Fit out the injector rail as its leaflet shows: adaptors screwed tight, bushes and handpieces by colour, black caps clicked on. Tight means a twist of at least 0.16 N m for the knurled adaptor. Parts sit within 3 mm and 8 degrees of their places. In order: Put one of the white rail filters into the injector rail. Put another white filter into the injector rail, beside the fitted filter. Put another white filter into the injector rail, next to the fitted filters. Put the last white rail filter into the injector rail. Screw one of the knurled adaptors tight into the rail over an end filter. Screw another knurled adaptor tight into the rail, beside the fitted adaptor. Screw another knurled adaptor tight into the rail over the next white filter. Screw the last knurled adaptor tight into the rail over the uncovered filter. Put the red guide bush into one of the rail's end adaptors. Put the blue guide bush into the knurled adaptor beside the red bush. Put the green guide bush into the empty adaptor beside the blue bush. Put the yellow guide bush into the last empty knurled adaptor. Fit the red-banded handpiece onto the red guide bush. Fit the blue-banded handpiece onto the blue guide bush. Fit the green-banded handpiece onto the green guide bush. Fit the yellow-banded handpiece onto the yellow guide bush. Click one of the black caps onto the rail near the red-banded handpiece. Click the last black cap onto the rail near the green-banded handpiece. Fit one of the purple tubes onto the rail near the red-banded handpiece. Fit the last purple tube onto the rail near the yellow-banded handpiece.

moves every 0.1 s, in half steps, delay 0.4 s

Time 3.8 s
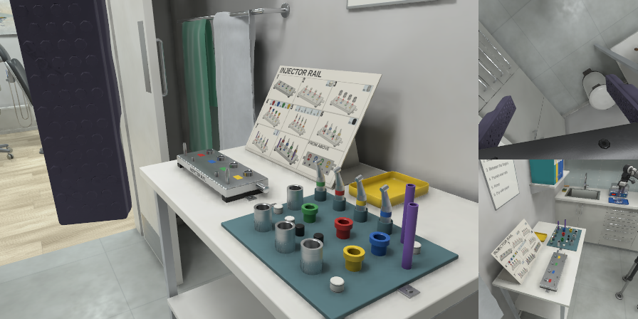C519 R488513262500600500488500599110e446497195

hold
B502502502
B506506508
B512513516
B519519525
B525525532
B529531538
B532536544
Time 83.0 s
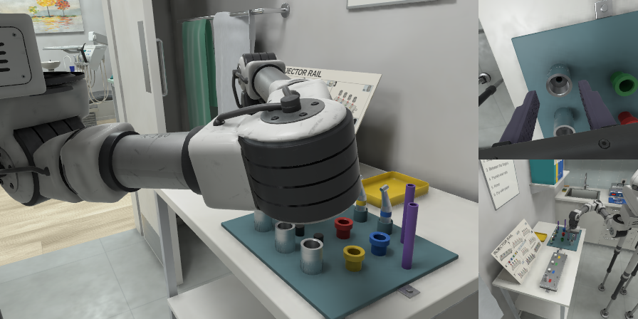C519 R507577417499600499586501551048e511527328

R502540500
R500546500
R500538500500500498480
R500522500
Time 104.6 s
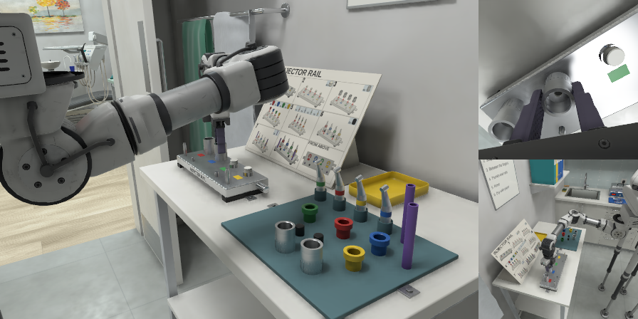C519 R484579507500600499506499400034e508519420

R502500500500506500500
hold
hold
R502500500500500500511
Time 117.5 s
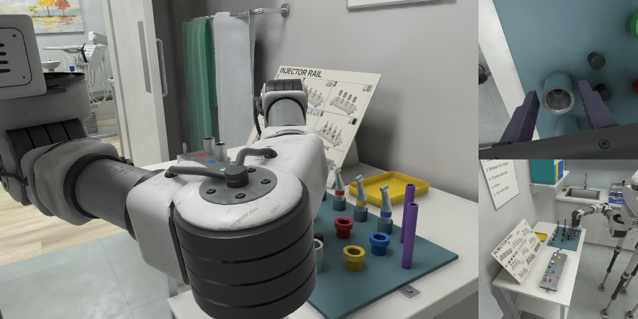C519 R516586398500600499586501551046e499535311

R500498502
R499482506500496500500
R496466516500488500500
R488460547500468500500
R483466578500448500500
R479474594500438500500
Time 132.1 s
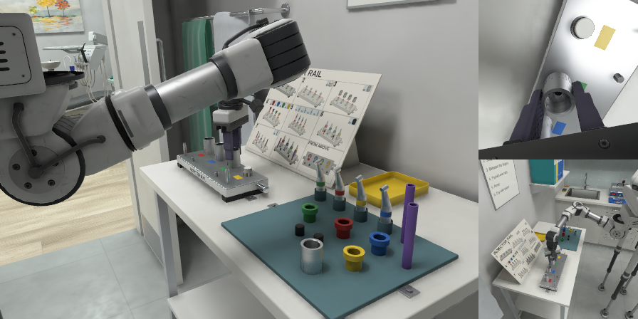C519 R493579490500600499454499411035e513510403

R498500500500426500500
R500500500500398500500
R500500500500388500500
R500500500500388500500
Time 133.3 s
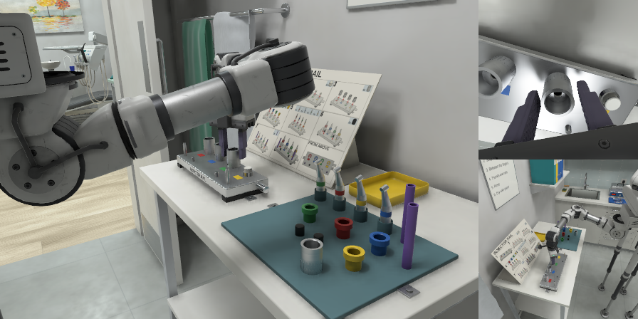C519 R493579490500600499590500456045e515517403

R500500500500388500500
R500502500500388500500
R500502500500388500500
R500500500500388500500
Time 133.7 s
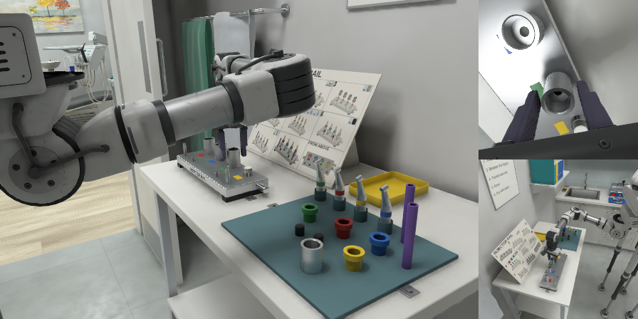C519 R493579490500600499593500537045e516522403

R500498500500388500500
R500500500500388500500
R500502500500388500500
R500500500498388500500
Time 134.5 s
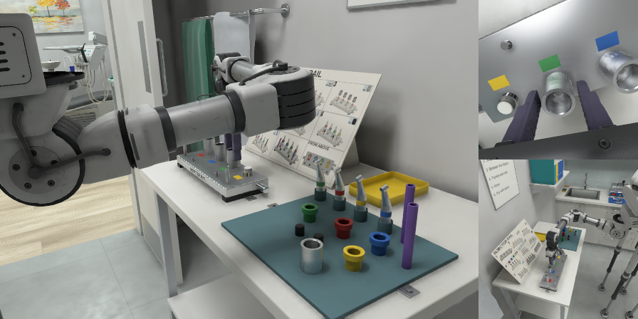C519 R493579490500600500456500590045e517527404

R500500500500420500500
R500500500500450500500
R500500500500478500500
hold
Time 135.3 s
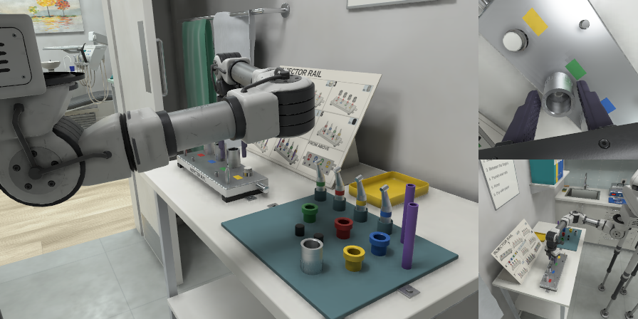C519 R493579490500600499400500498045e517530404

hold
R500500500500528500500
R500500500500574500493
R500500500500604500500
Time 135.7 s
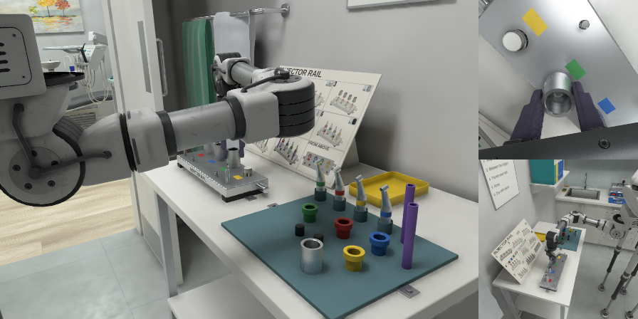C519 R493579490500600499400500498033e517530404

R500500500500612500500
R500500500500612500500
R500500500500612500500
R500500500500612500500
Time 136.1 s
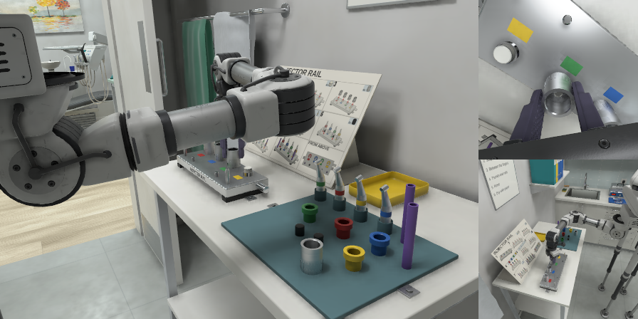C519 R493579490500600499405500532034e517529404

R500500500500612500500e500498500
R500500500500612500500
R500500500500614500500
R500500500500614500500
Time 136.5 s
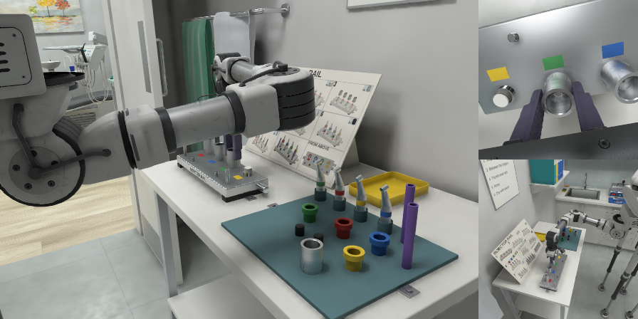C519 R493579490500600499460500591033e517527404

R500500500500612500500
R500500500500612500500
R502500500500612500500
R500500500500612500500
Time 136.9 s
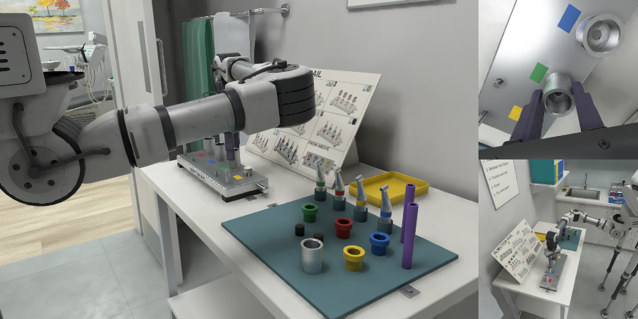C519 R493579490500600499540501591033e517526404

R500500500500612500500
R500500500500612500500
R500500498500614500500
R500500498500614500500
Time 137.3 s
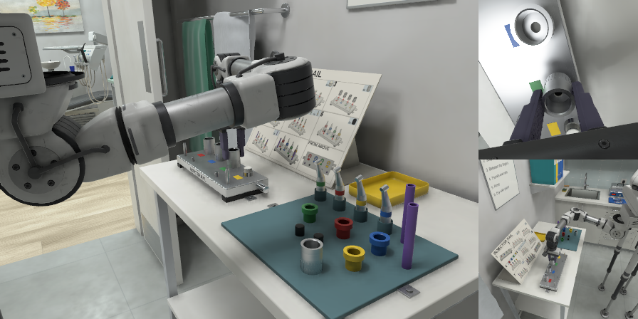C519 R493579490500600500594500533033e517523403

R500500498500612500500
R500500500500612500500
R500500500500612500500
R500500500500612500500
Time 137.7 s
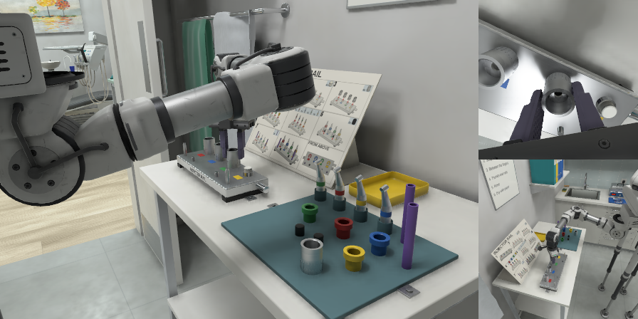C519 R493579490500600500588500452033e516519403

R500500498500612500500
R500500498500600500500
R500500500500580500500
R500500500500550500500
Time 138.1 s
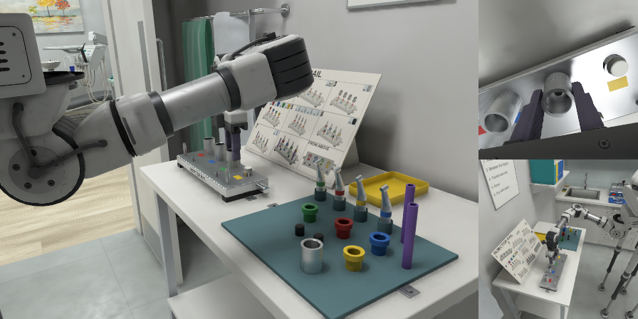C519 R493579490500600499525499403033e515515403

R500500500500522500500
hold
hold
R500500500500500500511
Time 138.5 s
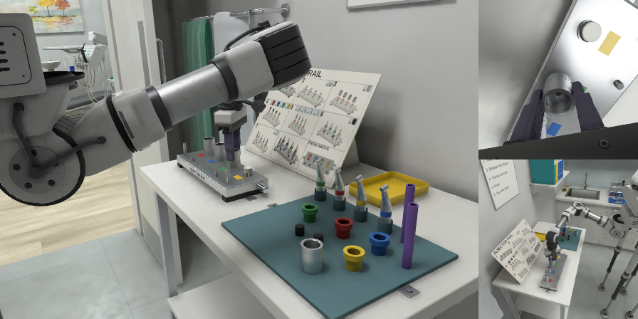C519 R493579490500600499460499409033e514511403

hold
hold
hold
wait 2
R500500500500490500500
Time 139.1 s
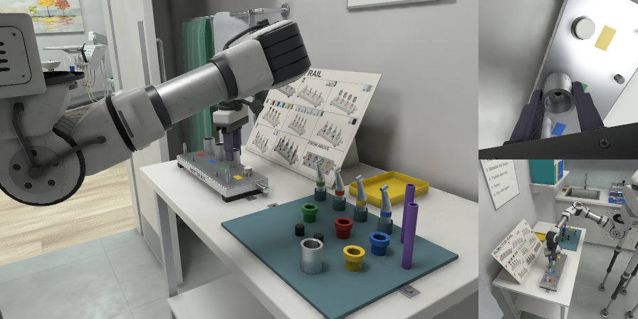C519 R493579490500600499455499411033e513510403

R500500500500452500500e506518499
R500500500500414500500
R500500500500396500500
R500500500500392500500
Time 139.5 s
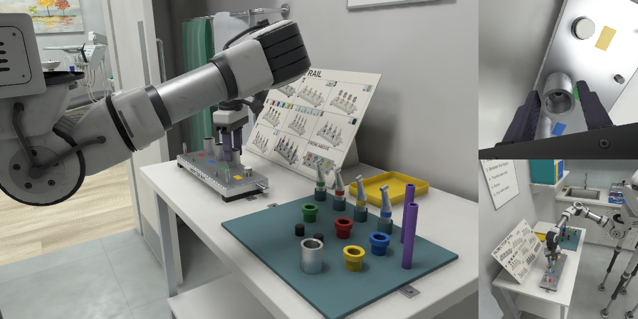C519 R493579490500600499456499410044e513510403

R500500500500392500500
R502500500500394500500
R500500500500394500500
R500500500500394500500
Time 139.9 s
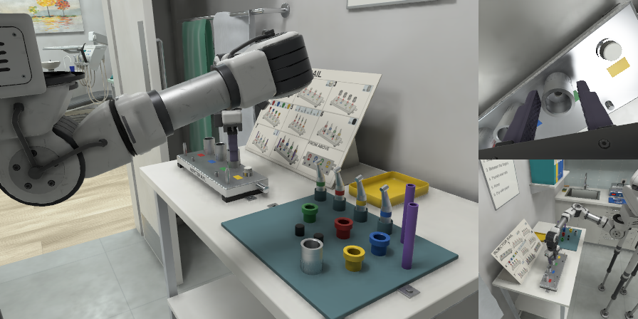C519 R493579490500600499516499401045e515514403

R500500500500392500500
R500500500500392500500
R500500500500394500500
R500500500500394500500
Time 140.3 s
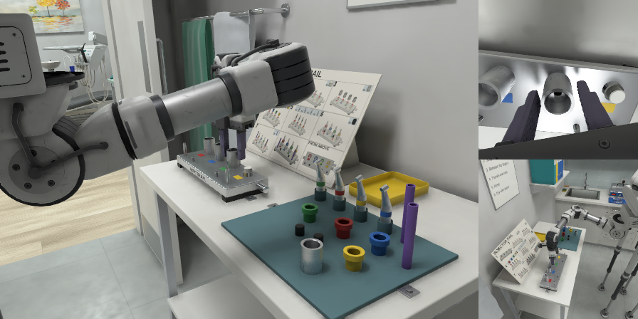C519 R493579490500600499581500442044e516518403

R500500500500392500500
R500500500500392500500
R500500500500394500500
R500500500500394500500e502518502
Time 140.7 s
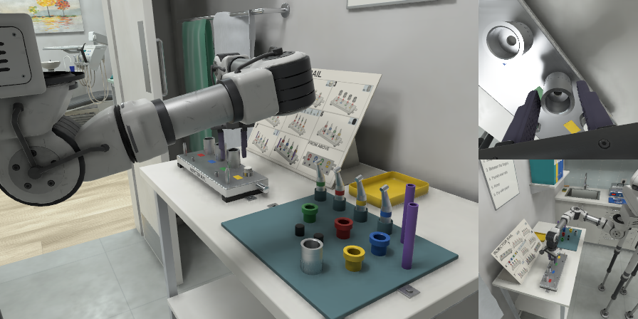C519 R493579490500600499599500516044e516521403

R500500500500392500500
R500500500500392500500
R500500500500394500500
R500502500500394500500
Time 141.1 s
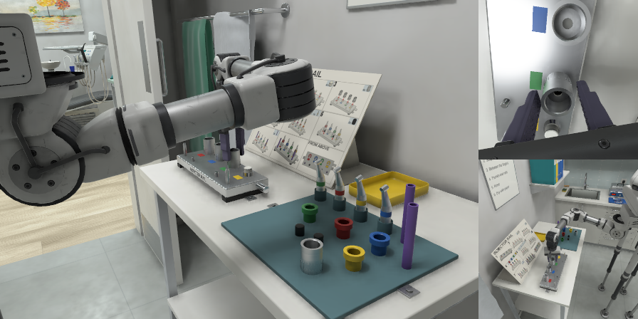C519 R493579490500600499558500581044e517524404

R500500500500392500500
R500500500500392500500
R500500500500394500500
R500500500500398500500
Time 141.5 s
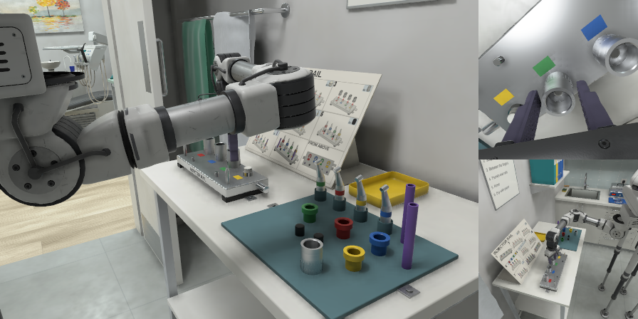C519 R493579490500600500483500599044e517527404

R500500500500414500500
R500500500500438500500
R500500500500466498500
hold
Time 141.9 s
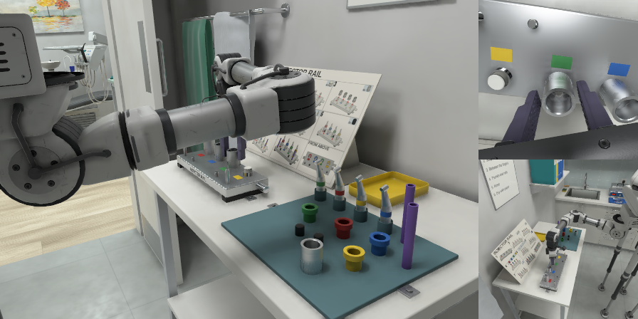C519 R494579490500600500418500558044e517528404

hold
R500500500498502500483
hold
R500500500500500500500
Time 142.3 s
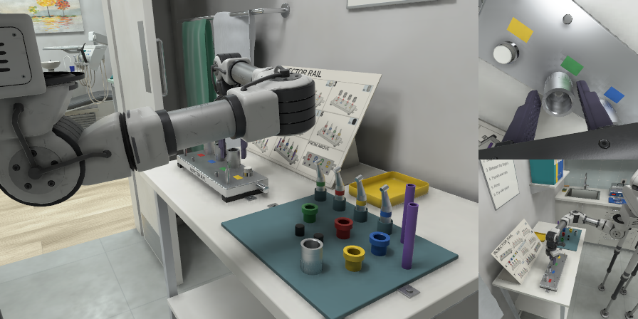C519 R494579490500600500402500522044e517529404

hold
hold
R500500500
hold
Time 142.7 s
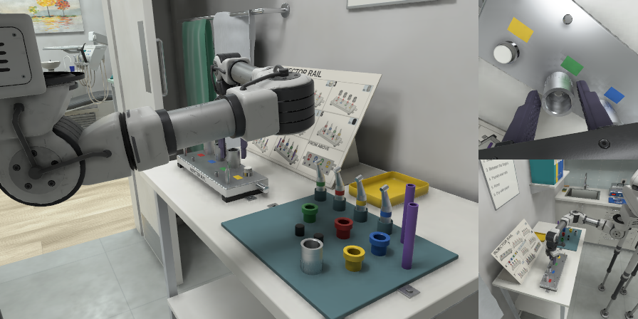C519 R494579490500600499403500523044e517529404

hold
R500500500500544500490e500508502
R500500500500588500500
R500500500500604500500
R500500500500606500500
R500500500500606500500
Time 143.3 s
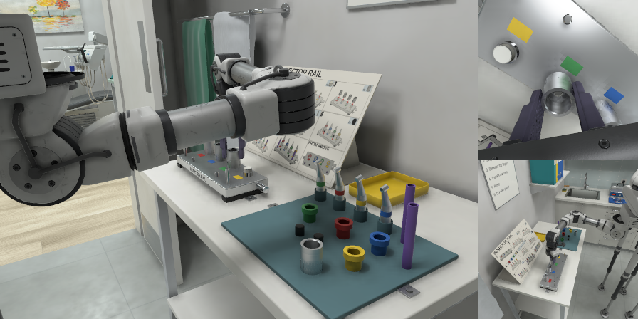C519 R493579490500600499403500526035e517529404

R500500500500606500500
R500500500500606500500
R500500500500606500500
R500500500500606500500
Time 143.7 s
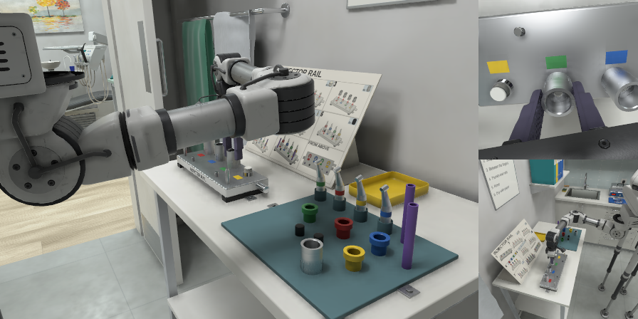C519 R493579490500600499448501585034e517529404

R500500500500608500500
R500500500500608500500
R500500500500606498500
R500500500500606498500
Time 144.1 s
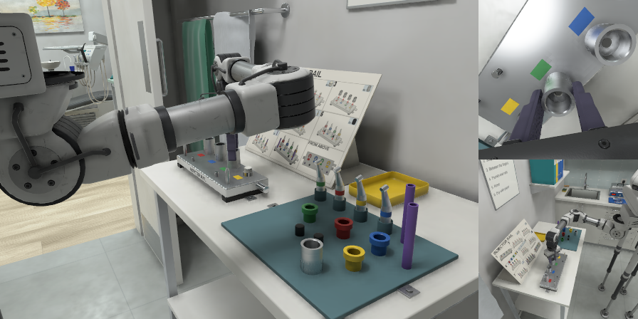C519 R493579490500600499523501597034e517527404

R500500500500606500500
R500500500500606500500
R500500500500606498500
R500500500500606498500
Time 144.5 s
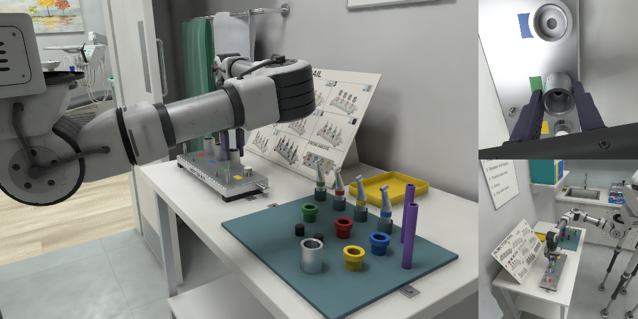C519 R493579490500600499585501552034e517524404

R500500500500604500500
R502500500500594500500
R502500500500582498500
R500500500500570500500
